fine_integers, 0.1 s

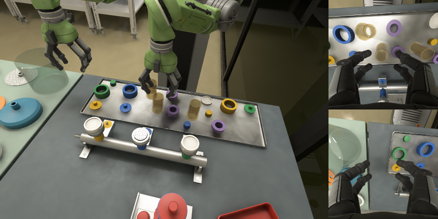R 441 -292 146, 0 0 -100, -19 98 1, 60, tips 18 -38 146, 18 38 146, -18 38 147, -18 -38 146. L 431 16 112, 0 0 -100, -1 100 0, 54, tips 18 35 147, 18 -35 147, -18 -35 146, -18 35 147. Base. Camera 852 132 518, -63 -14 -76, -27 96 4
44114,-29167,14555,2970,-31253,-80,5973,1819,-3770,14612,1842,3804,14614,-1842,3774,14660,-1842,-3754,14643,43117,1600,11206,-99,31382,-17,5393,1824,3511,14667,1842,-3481,14669,-1842,-3487,14628,-1842,3459,14658,0,0,0

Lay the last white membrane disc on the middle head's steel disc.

44116,-29172,14558,2970,-31255,-82,6055,1815,-3789,14614,1842,3839,14617,-1842,3786,14665,-1842,-3859,14636,41481,4439,12947,-107,31430,25,5478,1818,3572,14664,1842,-3504,14679,-1842,-3538,14630,-1842,3568,14653,19,-19,-1
